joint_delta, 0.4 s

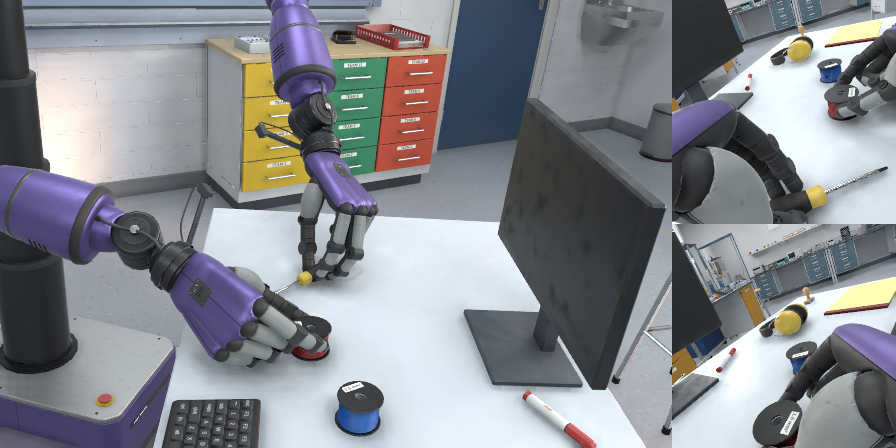R joints 4 7 -6 77 -45 -17 120, 858 -364 40, 73 43 -53, 55 -83 10, 33, tips 26 41 217, 26 123 219, 11 79 109, -18 75 98, -39 73 89. L joints 71 4 -125 55 29 -3 93, 810 -117 30, -9 -34 -93, -84 53 -12, 24, tips 27 -55 217, 42 -103 219, 11 -107 219, -17 -72 100, -38 -72 90. Torso joints 703. Camera 1075 -1304 722, -18 88 -44, 97 23 8

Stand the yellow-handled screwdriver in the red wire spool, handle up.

R500500501501499500500485t502526494i504475494m500500500r500501500l501499501 L504496495500500499498485t502474493i497512496m500512495r499497498l500500499
